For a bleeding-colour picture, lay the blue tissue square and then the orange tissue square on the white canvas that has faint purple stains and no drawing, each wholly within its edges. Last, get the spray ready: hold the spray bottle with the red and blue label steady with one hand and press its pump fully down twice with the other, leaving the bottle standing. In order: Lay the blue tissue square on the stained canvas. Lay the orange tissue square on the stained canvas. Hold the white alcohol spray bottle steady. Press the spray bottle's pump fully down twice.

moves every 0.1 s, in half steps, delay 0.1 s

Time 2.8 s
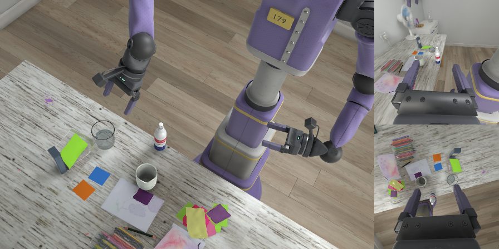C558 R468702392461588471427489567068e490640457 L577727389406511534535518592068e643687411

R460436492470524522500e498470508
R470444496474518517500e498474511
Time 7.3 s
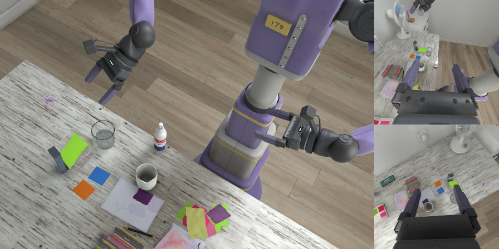C558 R458690390439567459444500583068e490639463 L561685371416526548550500587068e651666374

R502542501e499552497 L503542502e496548500
R503548502e499556497 L502548501e493552500
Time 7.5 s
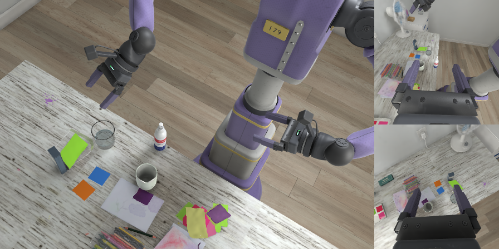C558 R458695390439567459444500583068e490644463 L561689371416526548550500587068e651671374

R503550502e500556496 L502552501500500500500e493552500
R501548503e500554496 L503548502e495550501
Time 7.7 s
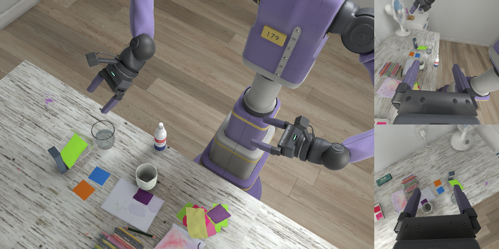C558 R458701390439567459444500583068e490650464 L561695371416526548550500587068e651676374

R501540503e499548497 L502542504e496546500
R503536502e499546497 L502538504e497544498
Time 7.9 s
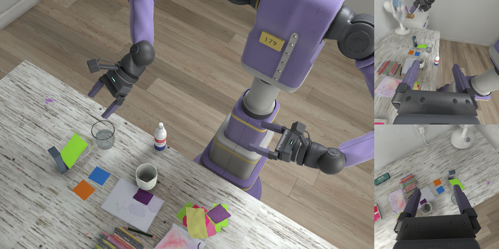C558 R458706390439567459444500583068e490656464 L561700371416526548550500587068e650681375

R503538502e499548497 L503538502e497544498
R503540502e500548496 L502540501e495544497
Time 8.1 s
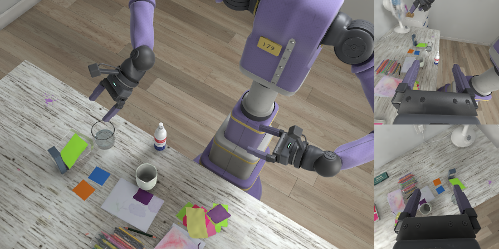C558 R458712390439567459444500583068e490664464 L561706371416526548550500587068e650689375

R502540501e500548496 L502540501e494544499
R502538501e499544495 L502538501e496542500
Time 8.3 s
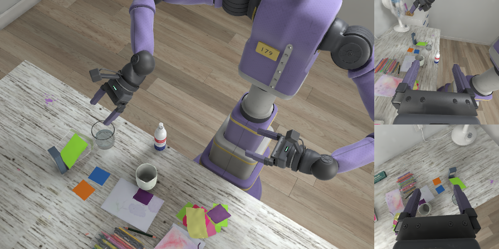C558 R458715390439567459444500583068e490666464 L561710371416526548550500587068e650691375

R503538502e499542495 L503536502e497542498
R503540502e498546496 L503540502e497544498
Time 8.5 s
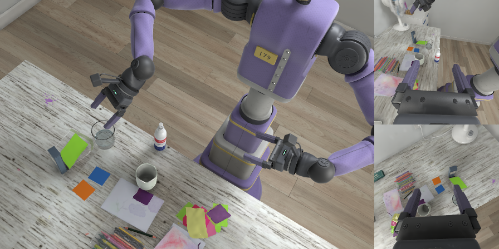C558 R458721390439567459444500583068e490674464 L561715371416526548550500587068e650698375

R502538501e499548497 L503540502e497544498
R502536501e499546497 L502538501e497544498
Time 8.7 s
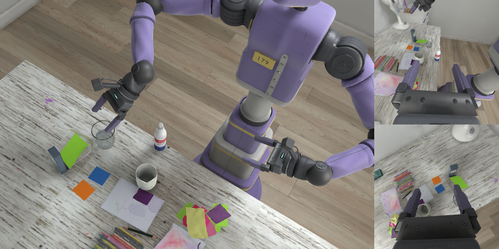C558 R458724390439567458444500583068e490676464 L561719371416526548550500587068e650700375

R503540502e499546495 L502540501e495544497
R503540502e499546495 L503540502e497544498
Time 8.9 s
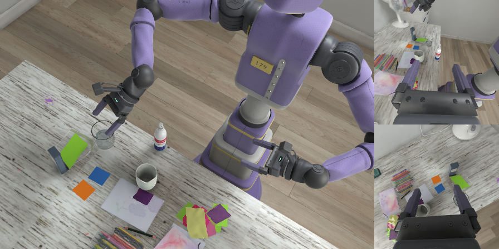C558 R458729390439567459444500583068e490681464 L561723371416526548550500587068e650705375

R502538501e499546497 L503538502e497544498
R502538501e499546497 L501538503e497544498
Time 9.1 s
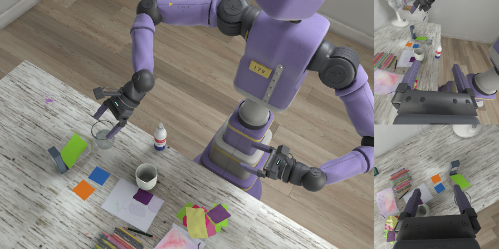C558 R458734390439567459444500583068e490689465 L561729371416526548550500587068e650712375

R503540502e498546496 L501542503e495544497
R503540502e498546496 L502540501e497544498
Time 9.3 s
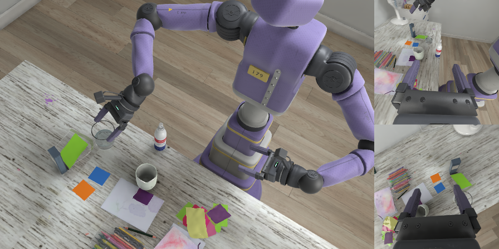C558 R458738390439567459444500583068e490691465 L561732371416526548550500587068e650714375

R502542501e499548495 L503540502e497544498
R501540503e498546496 L503540502e497544498
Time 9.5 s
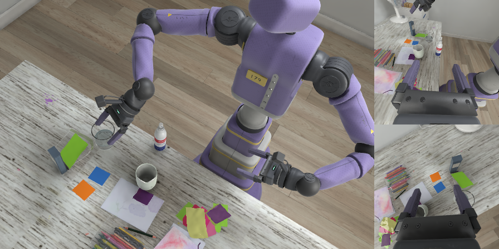C558 R458743390439567459444500583068e489696465 L561737371416526548550500587068e650719375

R501540503e498546496 L502540501e497544498
R502538501e498546496 L502538501e495542497
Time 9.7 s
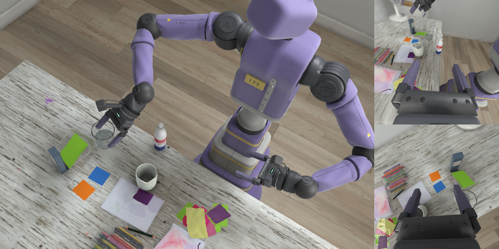C558 R458748390439567459444500583068e489704465 L561743371416526548550500587068e651726374

R502534501e498544496 L503536502e498540496
R503540502e498546496 L503542502e497544498
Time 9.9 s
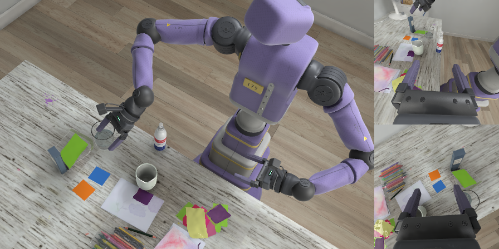C558 R458752390439567459444500583068e489706465 L561746371416526548550500587068e650728374

R503538502e498546496 L502540501e497544498
R502536501e498546496 L502538501e498542496
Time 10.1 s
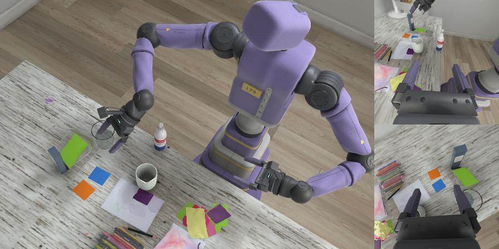C558 R458756390439567459444500583068e489711465 L561750371416526548550500587068e651732374

R502540501e499548495 L502540501e498544496
R502542501e499548495 L503542502e497546498
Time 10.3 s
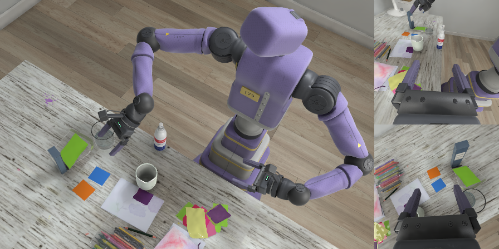C558 R458760390439567459444500583068e489716465 L561755371416526548550500587068e651737374

R502540501e498546496 L503540502e497544498
R503538502e498546496 L502538501e498542496
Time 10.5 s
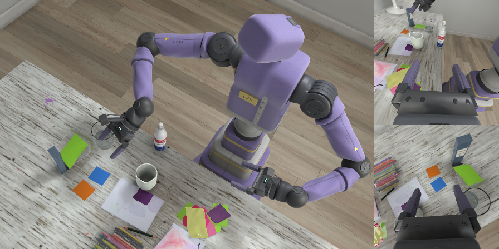C558 R458765390439567459444500583068e489721465 L561760371416526548550500587068e651742374

R503540502e498548496 L502540501e496544495
R502540501e498548496 L502540501e498544496
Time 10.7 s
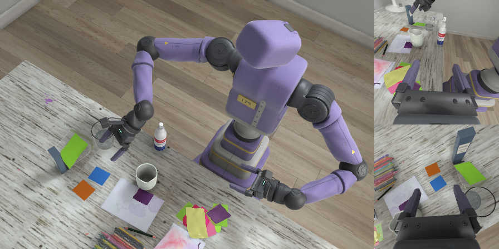C558 R458770390439567459444500583068e489726465 L561764371416526548550500587068e651746374

R502540501e498548496 L501540503e497544498
R502536501e498546496 L502536504e497542498
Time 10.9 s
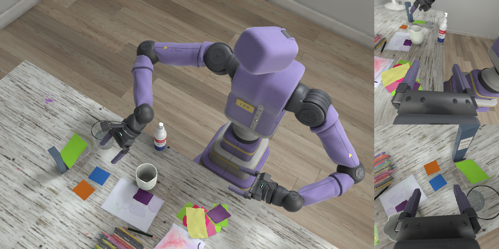C558 R458776390439567459444500583068e488733465 L561770371416526548550500587068e651753373

R502530501e498544496 L503530502e498538496
R502522501e497540498 L502524501e499534495
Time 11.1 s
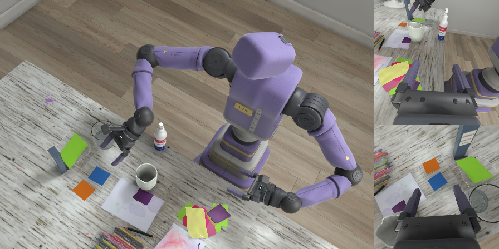C558 R458779390439567459444500583068e488738465 L561773371416526548550500587068e651757373

R502516501e499530497 L502518501e498526496
R501510503e499520497 L502512501e497518498
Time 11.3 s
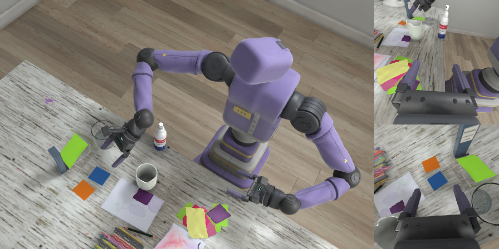C558 R458781390439567459444500583068e488740466 L561775371416526548550500587068e651759373

Re500512496
hold
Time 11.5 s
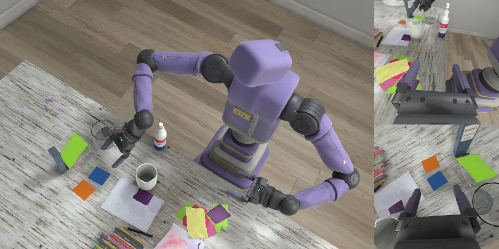C558 R458782390439567459444500583068e488742466 L561776371416526548550500587068e651761373

L503500502
hold
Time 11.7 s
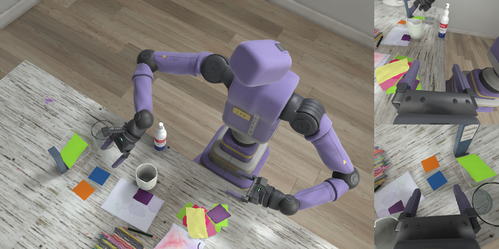C558 R458782390439567459444500583068e488742466 L561776371416526548550500587068e651761373

hold
R489524491500500500486
R475548480500498500473
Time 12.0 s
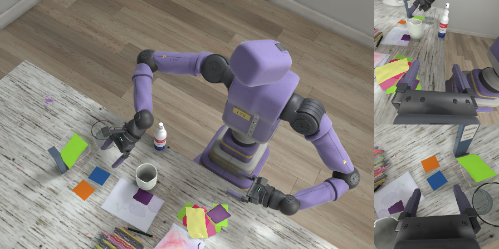C558 R458782390439567459444500583068e488742466 L561776371416526548550500587068e652761373

R468558476
R469558479500498500475
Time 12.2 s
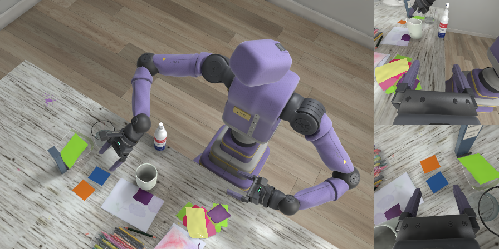C558 R455787388439567458444500583059e488745463 L561776371416526548550500587068e652761373

R475552483
R482546487500498500500
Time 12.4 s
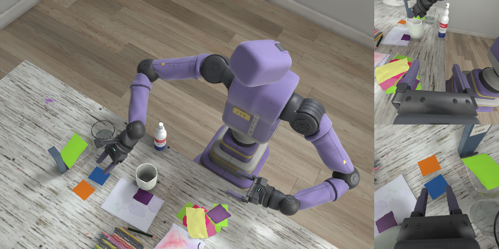C558 R450795385440568458443500582034e489750458 L561776371416526548550500587068e652761373

R490538494
R497528498
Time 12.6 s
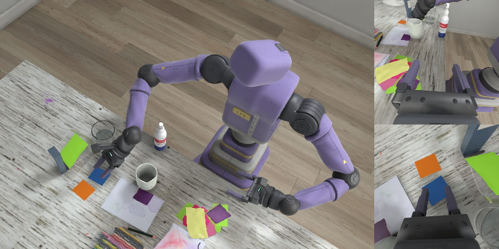C558 R449799383440568458443500582034e489751457 L561776371416526548550500587068e652761373

R500514500
R503506502
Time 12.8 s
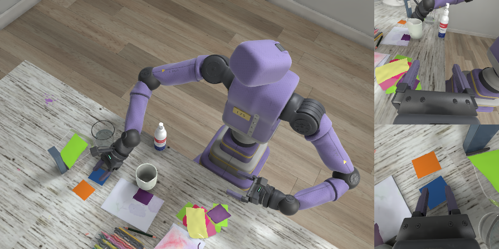C558 R448802383440568457442500582034e490753456 L561776371416526548550500587068e652761373

R502506501501500498490
R502506501501500498490
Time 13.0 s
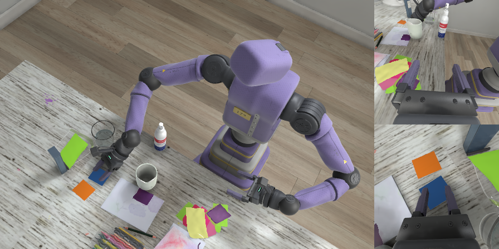C558 R448802383439567457442500582034e490753455 L561776371416526548550500587068e651761373

R502506501503500499490
R502506501503500499490
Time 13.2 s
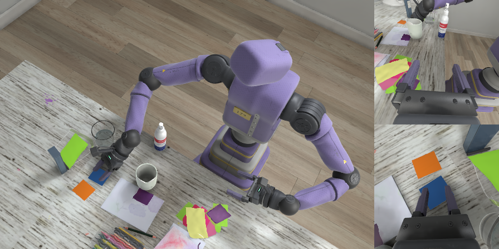C558 R448802383440567457442500582027e490753455 L561776371416526548550500587068e651761373

R501506503501500498490
R501506503501500498490
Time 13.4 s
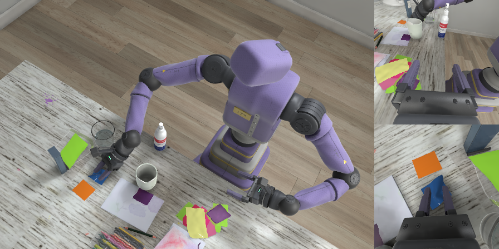C558 R448802383440567458442500582023e490753455 L561776371416526548550500587068e651761373

R500506504501500498493
R501506503500500500493
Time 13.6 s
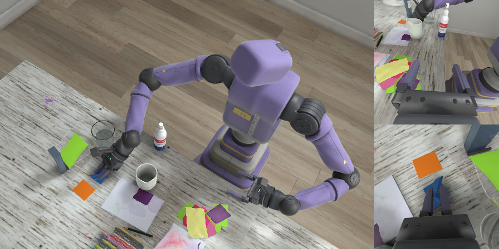C558 R448802383440568458442500582007e490753455 L561776371416526548550500587068e651761373

hold
R502506504501500498495
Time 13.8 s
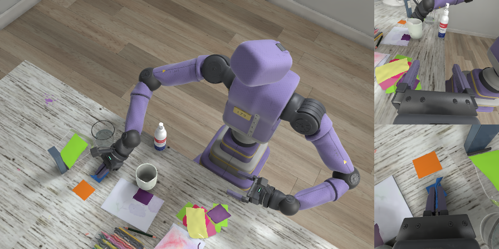C558 R448802383440567457442500582004e490753455 L561776371416526548550500587068e651761373

hold
hold
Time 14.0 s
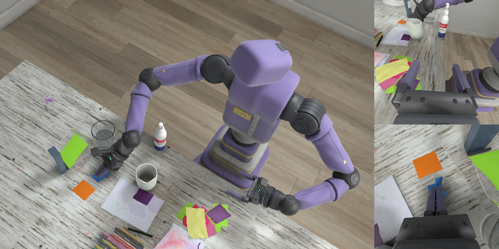C558 R448802383440567457442500582002e490753455 L561776371416526548550500587068e651761373

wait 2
R501480503501502498500
R503452499501504498500
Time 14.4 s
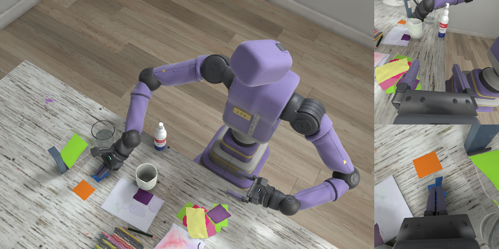C558 R448802383440568457442500582002e490753456 L561776371416526548550500587068e651761373

R507428485501514498500
R515418472503524499500
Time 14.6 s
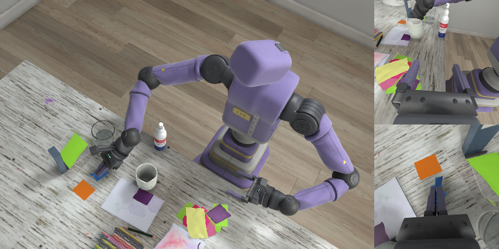C558 R448797382440568458443500582002e489751456 L561776371416526548550500587068e651761373

R520416463503532499500
R523422458501536498500
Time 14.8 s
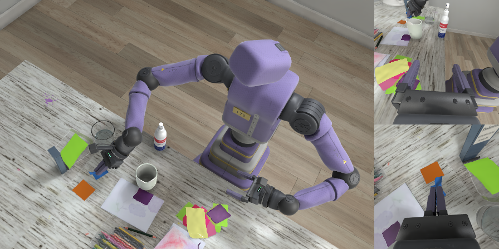C558 R449788379437569464451500587002e489750452 L561776371416526548550500587068e652761373

R528434454500538500500e510488406
R536448452501538503500e518478401
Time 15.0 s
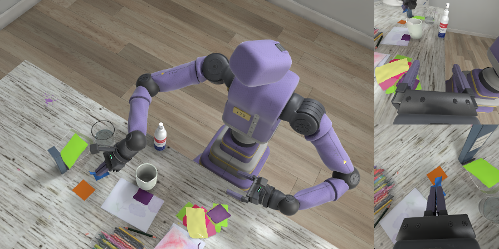C558 R452778373432570476466500594002e490749438 L561776371416526548550500587068e652761373

R549468450501538505500e528474400
R559488449500538507500e539472400
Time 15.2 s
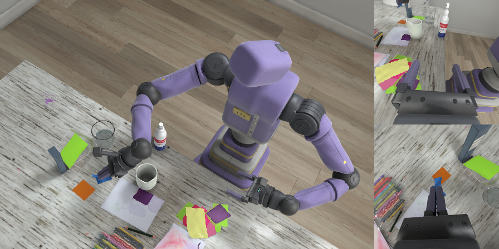C558 R457773367429569486481499598002e492746427 L561776371416526548550500587068e652761373

R567512447499534509500e554478399
R574532451498532508500e568486403
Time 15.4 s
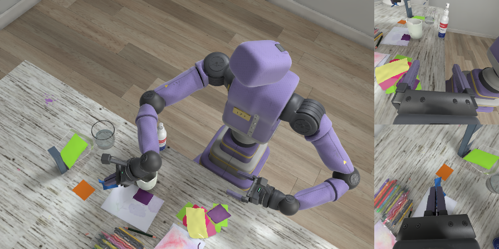C558 R462773363426567495492499600002e495744422 L561776371416526548550500587068e652761373

R576548464498526508500e572498420
R575560477499518506500e571510438
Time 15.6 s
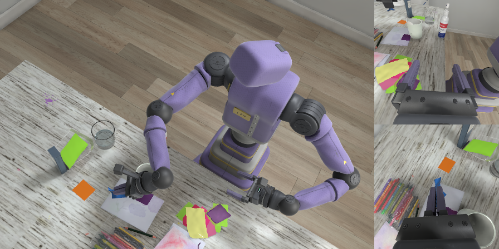C558 R470776357424564504504499600002e502743412 L561776371416526548550500587068e652761373

R570574493500510504500e560520459
R561576507499504502500e545524476
